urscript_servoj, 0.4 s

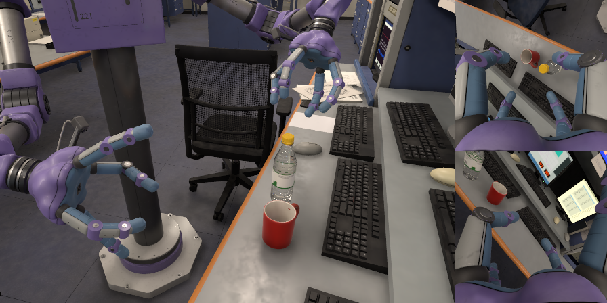R joints 31 1 73 92 -86 46, 759 -32 251, 39 87 -29, 91 -41 0, 76, tips 0 -47 179, 146 0 157, 0 48 179, -146 0 157. L joints 14 59 104 116 -97 67, 592 390 307, 37 -49 -79, -89 -42 -15, 119, tips 0 69 179, 69 0 179, 0 -69 179, -70 0 179. Camera 1196 -50 621, -78 32 -54, 38 93 0
servoj([0.5429, 0.0141, 1.2704, 1.6132, -1.4950, 0.8052]) # right
rq_move(156) # right
set_thumb([0.000, -0.047, 0.179]) # right
set_index([0.146, 0.000, 0.157]) # right
set_middle([0.000, 0.048, 0.179]) # right
set_ring([-0.146, 0.000, 0.157]) # right
servoj([0.2491, 1.0248, 1.8155, 2.0253, -1.6972, 1.1779]) # left
rq_move(99) # left
set_thumb([0.000, 0.069, 0.179]) # left
set_index([0.069, 0.000, 0.179]) # left
set_middle([0.000, -0.069, 0.179]) # left
set_ring([-0.070, 0.000, 0.179]) # left

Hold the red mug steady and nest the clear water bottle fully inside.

servoj([0.5427, 0.0146, 1.2703, 1.6148, -1.4953, 0.8049]) # right
set_thumb([0.000, -0.048, 0.179]) # right
servoj([0.3098, 0.7997, 1.9289, 1.7733, -2.0929, 1.4174]) # left
set_thumb([0.000, 0.070, 0.179]) # left
set_index([0.070, 0.000, 0.179]) # left
set_middle([0.000, -0.070, 0.179]) # left
